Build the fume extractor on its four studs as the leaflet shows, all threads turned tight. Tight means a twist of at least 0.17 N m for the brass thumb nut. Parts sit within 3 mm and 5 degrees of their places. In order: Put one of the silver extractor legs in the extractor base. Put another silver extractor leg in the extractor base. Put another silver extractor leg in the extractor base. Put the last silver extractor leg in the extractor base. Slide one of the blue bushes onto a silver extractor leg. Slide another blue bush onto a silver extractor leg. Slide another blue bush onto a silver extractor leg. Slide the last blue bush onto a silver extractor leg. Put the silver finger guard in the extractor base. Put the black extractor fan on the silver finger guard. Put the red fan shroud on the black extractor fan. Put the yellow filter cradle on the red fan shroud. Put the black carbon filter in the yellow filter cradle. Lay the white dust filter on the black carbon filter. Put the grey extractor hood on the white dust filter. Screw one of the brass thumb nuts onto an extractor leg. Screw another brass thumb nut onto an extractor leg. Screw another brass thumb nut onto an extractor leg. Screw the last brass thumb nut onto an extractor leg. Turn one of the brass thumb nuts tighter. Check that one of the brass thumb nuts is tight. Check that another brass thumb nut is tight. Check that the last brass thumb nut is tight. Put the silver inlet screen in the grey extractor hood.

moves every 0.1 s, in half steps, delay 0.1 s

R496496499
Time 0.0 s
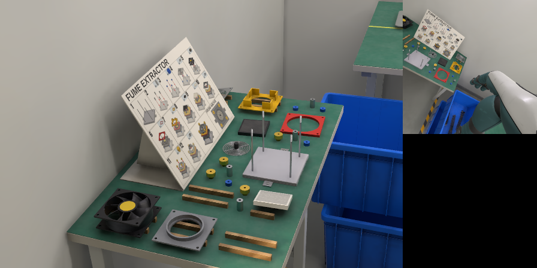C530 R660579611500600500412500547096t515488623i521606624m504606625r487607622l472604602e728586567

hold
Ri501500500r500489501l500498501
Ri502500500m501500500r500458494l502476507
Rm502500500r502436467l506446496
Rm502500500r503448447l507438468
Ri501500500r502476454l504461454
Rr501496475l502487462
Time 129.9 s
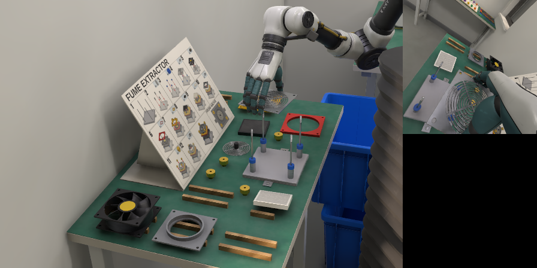C530 R537679591502600497453499412096t515480619i521613620m504612622r488611619l472605602e613667633

R521530446500480498500
R511532472500490498500
R505522491
hold
hold
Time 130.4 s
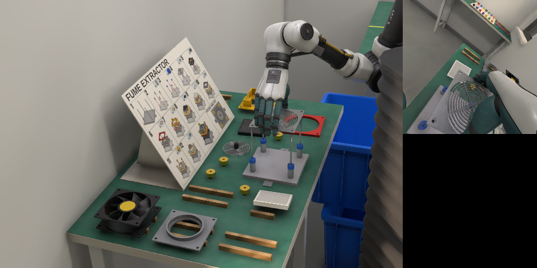C530 R541685582504600497465499406096t515480619i521613620m504612622r488611619l472605602e615670620

Rt498504501i501492503r500496502
hold
hold
Rr500494502
R500498498
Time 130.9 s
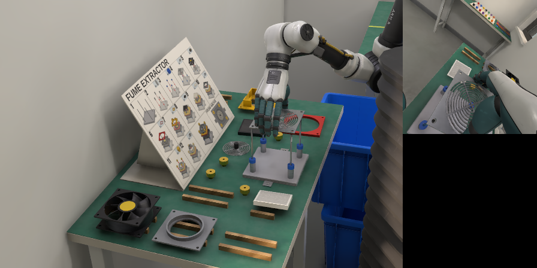C530 R541686582504600497464499407096t515480618i522612620m504612622r488611620l472605602e615670620

hold
R500498498
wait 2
R499498496501500504500
R499500496501502508500
R501502496
R502502498
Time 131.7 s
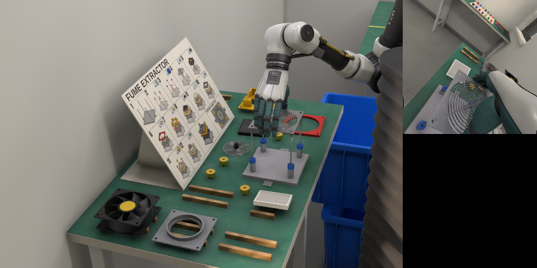C530 R540686581500600498464498407096t515480618i522612620m504612622r488611620l472605602e617671618

R500502498500500502500
R500504498
R502506498
R502508498t500505501i499492503
hold
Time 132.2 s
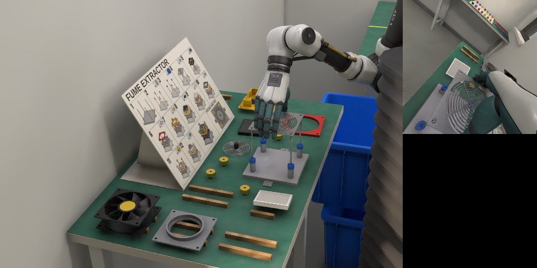C530 R540688581499600498464498407096t515480618i522612620m504612622r488611620l472605602e618671618

hold
hold
R500514498
R500534498
R502556498
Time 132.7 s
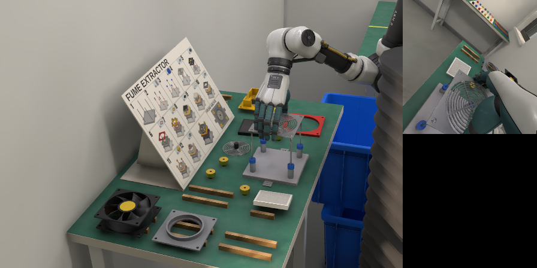C530 R540691581499600498464498407096t516480618i521612621m504612622r488610620l472605602e619671618

R502568498
R502568498t498505502
R502560498
R500546498
R500532498t498504501i500495502r500496501
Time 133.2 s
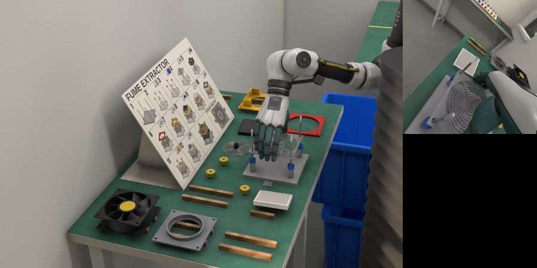C530 R540707581500600498464498407096t516479618i521612621m504612622r487610620l472605602e624672617

Rt500501500i500498501r500499500
R502504498t500499499i500501499m500501499r500501499
Rt501497499i500503498m500504498r500503498l500504497
Rt500496498i500504497m500505497r500504498
Ri500503498
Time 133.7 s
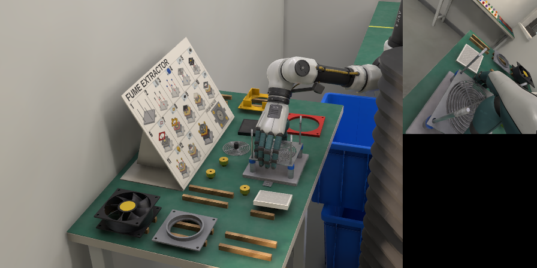C530 R540711581499600498464498407096t516477617i521614619m504614620r487612619l472605602e624672617

Rt498498499l499504497
Rt500500499i500502499m500501499r500506496l500506496
Rt500501500m500502499r500505496l499510492
R500496498l499509493
hold
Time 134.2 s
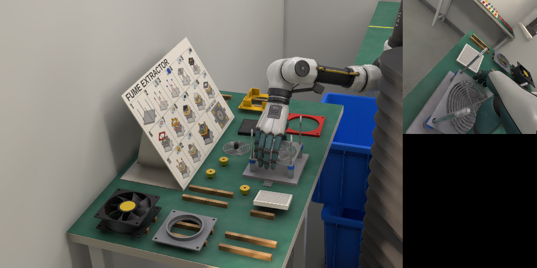C530 R540711581499600498464498407096t516475616i521618617m504617618r487619614l473611597e624672617

Rm500501500
hold
hold
R500468500t500498499i500502498m500502499r500502499l500503497
R498438500
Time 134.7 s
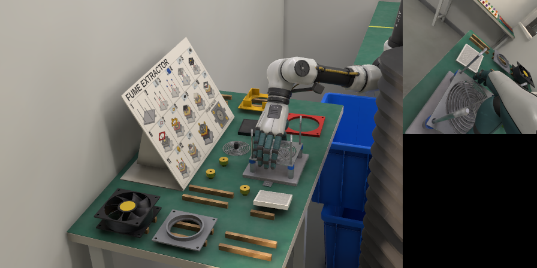C530 R540709581499600498464498407096t515475616i522618617m504619618r487620614l472615594e624672617

R488416502500498500500
R475412508m500501499
R454420518500498500500l500501500
R430432527l498503497
R418470529500502500500
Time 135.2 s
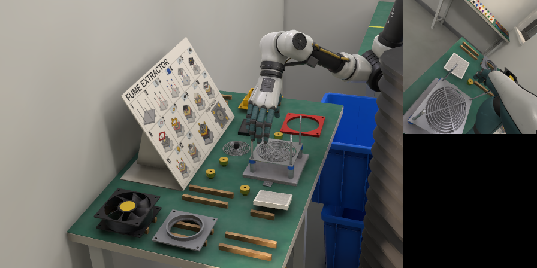C530 R532689585499600498465498406096t515474615i522620615m504621616r487621613l472616593e610669624

R414504521500504502500
R426540509498506502500
R443566498498508502500
R462580490500510502500
R476576488501510504500
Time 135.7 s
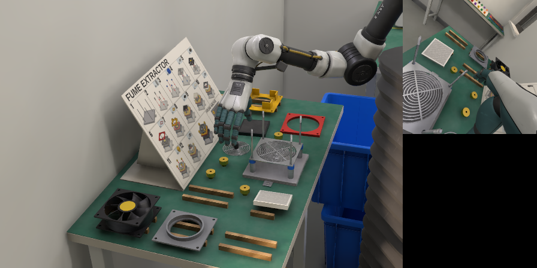C530 R514700588498600497460497408096t515474615i522620615m504621616r487621613l471618591e599665621

R490548492
R499518496
hold
hold
hold
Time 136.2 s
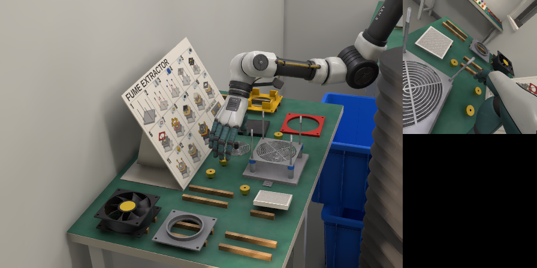C530 R512706587497600497458496410096t515474615i522620615m504621616r487621613l471618591e600666619

B503502501
B511506504
B522512509
B531518512
B536521514
